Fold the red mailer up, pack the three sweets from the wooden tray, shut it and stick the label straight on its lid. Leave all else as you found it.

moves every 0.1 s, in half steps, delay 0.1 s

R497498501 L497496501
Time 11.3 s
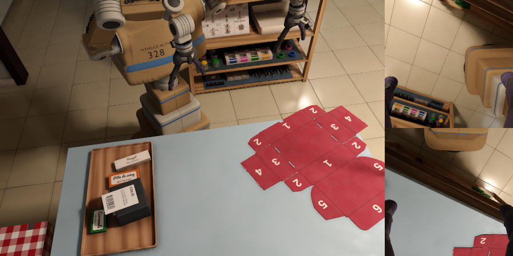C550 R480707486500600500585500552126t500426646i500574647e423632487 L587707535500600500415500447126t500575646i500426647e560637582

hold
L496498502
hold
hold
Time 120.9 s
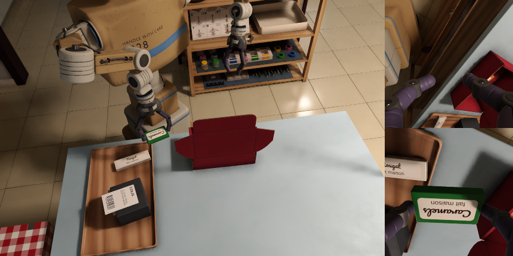C550 R449732441510597478590500543080t500450646i500546646e409636427 L526719510487592463565480427034t500525646i500475647e557645584

hold
R498498499
hold
hold
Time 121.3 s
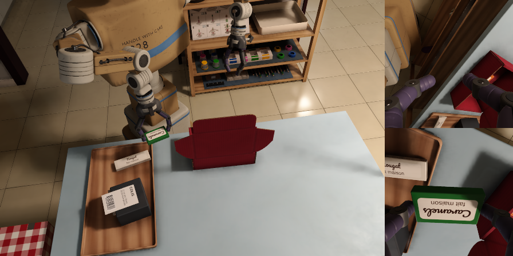C550 R449732441510597478590500543080t500450646i500546646e409636427 L526719510487592463565480427034t500525646i500475647e558645584

hold
B500503498
B502510493
B504522485
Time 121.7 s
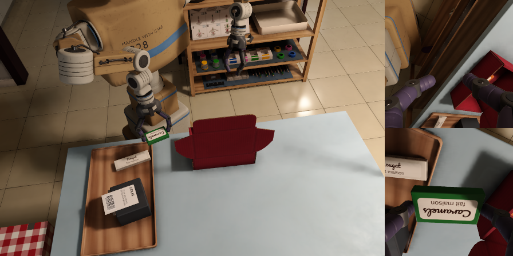C550 R449732441510597478590500543080t500450646i500546646e409636427 L526719510487592463565480427034t500525646i500475647e558645584

B505533477
B507544470
B509551465
B511557461
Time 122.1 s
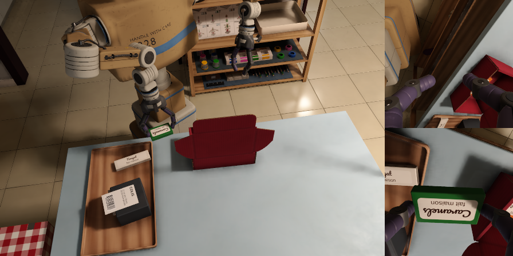C550 R454732447509597477593500537080t500450646i500546646e413636436 L535719511485592464560480423034t500525646i500475647e572645583

B512564456
B513566455
R501496503 B512564456
B511562457
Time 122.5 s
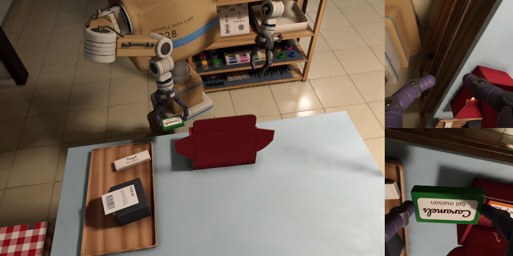C550 R466732458506597476597500525080t500450646i500546646e423636451 L554719511481592466550480416034t500525646i500475647e599645577

B511559459
B510552465
B508544470
B505534477
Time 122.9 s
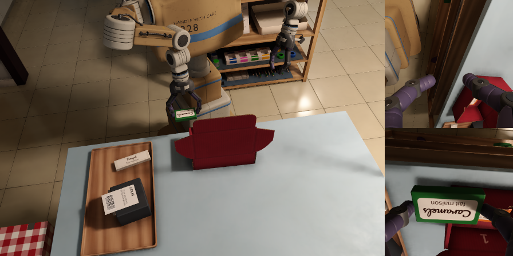C550 R478732467503597476599500513080t500450646i500546646e434636465 L572719509477592469540480410034t500525646i500475647e624645569

B503522485
B502511493
hold
hold
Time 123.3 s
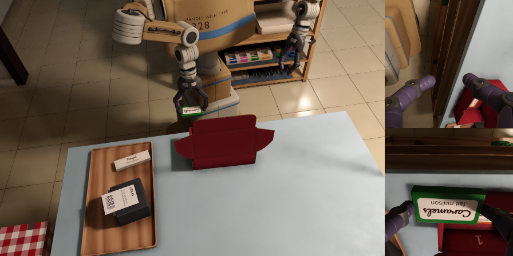C550 R483732470502597476600500508080t500450646i500546646e439636471 L579719508475592470535480409034t500525646i500475647e634645565

hold
hold
hold
hold
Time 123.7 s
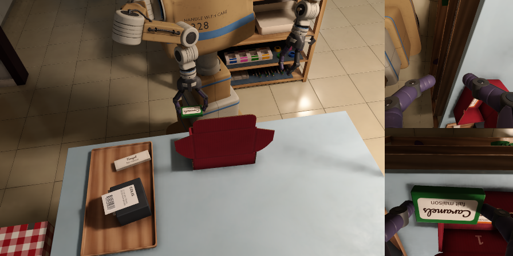C550 R483732470502597476600500508080t500450646i500546646e440636471 L579719508475592470535480409034t500525646i500475647e635645566

hold
R525500471
R552502439
R564504425
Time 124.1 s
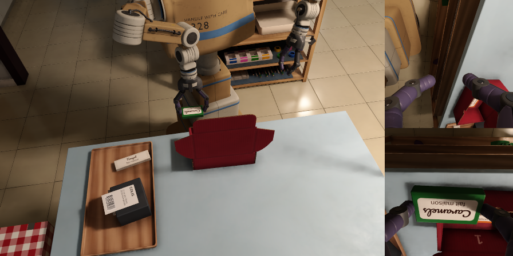C550 R485732468502597476600500508080t500450646i500546646e441637471 L579719508475592470535480409034t500525646i500475647e635645566

R565502423
R565502426e557514505
R561506428
R550524442
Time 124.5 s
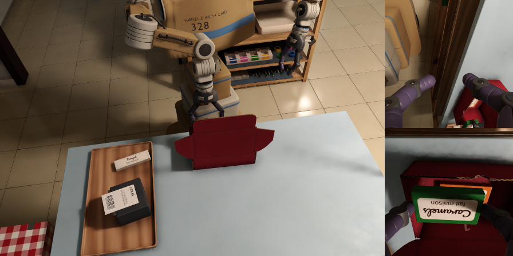C550 R499733451501597477600501508080t500450646i500546646e451641471 L579719508475592470535480409034t500525646i500475647e634645565

R532542461
R516532480
hold
R499498502
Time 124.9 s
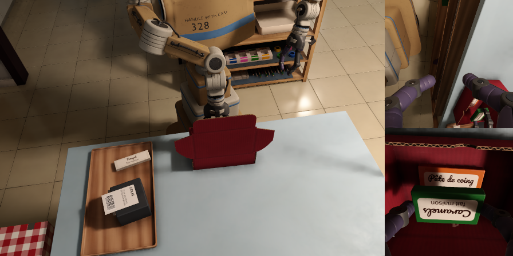C550 R507740442501597476600501508080t500450646i500546646e459647471 L579719508475592470535480409034t500525646i500475647e634645565

hold
R499500502
R499520502
R499540502
